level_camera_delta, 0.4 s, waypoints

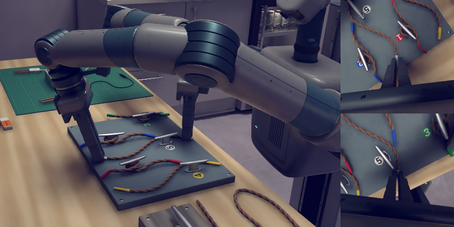R 68 524 1048, 0 100 0, 20 0 98, 6. L -143 522 927, 31 95 1, 3 0 -100, 6. Camera 553, 2 41 91, 100 -5 0

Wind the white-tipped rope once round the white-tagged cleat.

R503492468500559500494 L500500499500492500494
